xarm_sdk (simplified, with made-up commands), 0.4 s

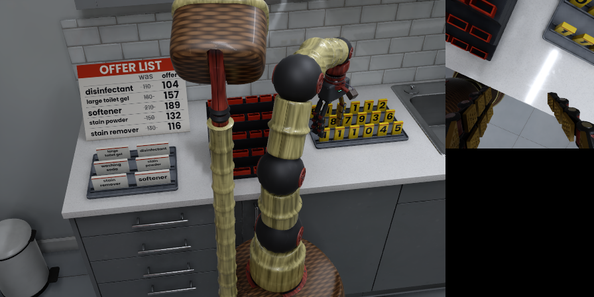R 311 -372 206, -1 -1 -100, 14 -99 1, 83. Base. Camera -664 486 1142, 70 -33 -63, -45 -89 -3
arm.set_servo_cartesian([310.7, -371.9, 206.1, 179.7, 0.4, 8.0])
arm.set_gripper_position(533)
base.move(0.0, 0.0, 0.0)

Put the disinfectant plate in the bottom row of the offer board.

arm.set_servo_cartesian([370.2, -290.8, 237.6, 180.3, -0.2, 17.5])
arm.set_gripper_position(187)
base.move(0.2, -0.1, 0.0)
